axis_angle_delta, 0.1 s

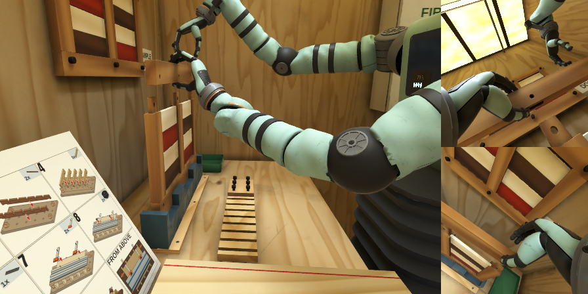R 631 -288 429, 0 18 -98, 100 0 0, 36, tips 12 14 105, 18 63 106, 3 63 105. L 624 -100 368, 88 -47 1, 1 0 -100, 39, tips 13 -13 105, 18 -64 105, 4 -64 105. Base. Camera 451 593 353, 9 -97 -24, -100 -9 -1

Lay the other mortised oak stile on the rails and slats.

right position: 0.3 0.2 -0.7; rotation: -0.46 0.33 0.82 1.2; gripper: 3.7; thumb: 0.0 0.0 0.0; index: 0.0 0.0 0.0; middle: 0.0 0.0 0.0
left position: 0.0 0.0 0.0; rotation: -0.93 -0.22 0.28 0.1; gripper: 2.4; thumb: 0.4 -3.5 -1.2; index: -0.1 2.2 -0.6; middle: 0.0 1.2 -0.3
base: 0.0 0.0 0.0
